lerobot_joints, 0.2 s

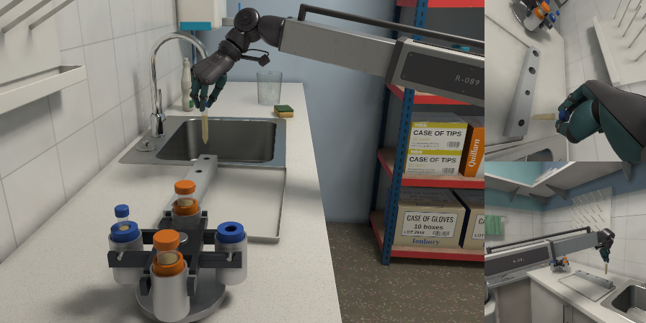R joints 24 100 239 32 -72 -84, 811 -246 206, 28 -24 -93, 65 76 0, 13, tips 15 33 122, 24 62 123, 7 61 123, -8 29 64, -17 31 56. Torso joints 681. Base. Camera 691 819 465, 2 -93 -37, -100 -2 0
{"j1.pos": 24.4, "j2.pos": 100.2, "j3.pos": 239.4, "j4.pos": 31.6, "j5.pos": -72.2, "j6.pos": -83.5, "grip.pos": 14, "thumb_x.pos": 15.2, "thumb_y.pos": 33.0, "thumb_z.pos": 121.8, "index_x.pos": 23.8, "index_y.pos": 61.9, "index_z.pos": 122.7, "middle_x.pos": 6.6, "middle_y.pos": 61.1, "middle_z.pos": 122.9, "ring_x.pos": -8.2, "ring_y.pos": 28.7, "ring_z.pos": 64.4, "little_x.pos": -16.9, "little_y.pos": 31.0, "little_z.pos": 56.4, "t1.pos": 680.5, "forward.pos": 0.0, "left.pos": 0.0, "turn_left.pos": 0.0}

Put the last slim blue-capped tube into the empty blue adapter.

{"j1.pos": 22.4, "j2.pos": 103.6, "j3.pos": 232.5, "j4.pos": 31.1, "j5.pos": -75.1, "j6.pos": -81.7, "grip.pos": 0, "thumb_x.pos": 15.2, "thumb_y.pos": 45.0, "thumb_z.pos": 117.8, "index_x.pos": 22.8, "index_y.pos": 55.9, "index_z.pos": 121.7, "middle_x.pos": 5.6, "middle_y.pos": 55.1, "middle_z.pos": 120.9, "ring_x.pos": -8.6, "ring_y.pos": 29.1, "ring_z.pos": 63.1, "little_x.pos": -16.2, "little_y.pos": 31.0, "little_z.pos": 57.2, "t1.pos": 680.5, "forward.pos": 0.1, "left.pos": 0.0, "turn_left.pos": 0.0}
